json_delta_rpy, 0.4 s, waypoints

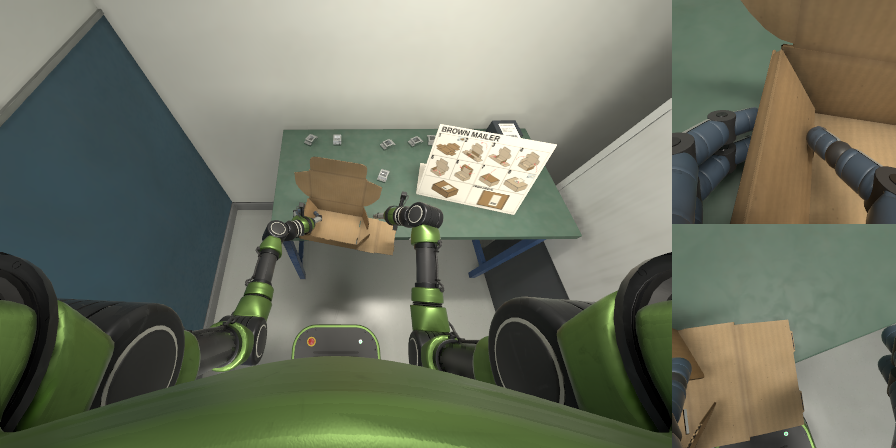R 537 -225 113, 38 -20 -90, -27 -96 10, 126, tips 0 -78 144, 12 77 145, -12 77 145. L 613 112 38, 78 -10 -62, -13 -99 -1, 32, tips 0 25 146, 12 -23 146, -12 -24 147. Base. Head 0 62. Camera 97 0 912, 47 0 -88, 0 -100 0

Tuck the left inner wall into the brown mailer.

{"right": {"position": {"x": -4.4, "y": 10.9, "z": -13.0}, "rotation": {"roll": 14.0, "pitch": 7.4, "yaw": -10.3}, "thumb": {"thumb_x": 0.0, "thumb_y": -5.9, "thumb_z": -4.0}, "index": {"index_x": 0.0, "index_y": 6.1, "index_z": -4.2}, "middle": {"middle_x": 0.0, "middle_y": 6.3, "middle_z": -4.0}}, "left": {"position": {"x": 0.2, "y": 0.0, "z": -0.5}, "thumb": {"thumb_x": 0.0, "thumb_y": -0.2, "thumb_z": -0.1}, "index": {"index_x": 0.0, "index_y": -0.3, "index_z": 0.1}}, "base": {"forward": 0.1, "left": 0.0, "turn_left": 0.0}}
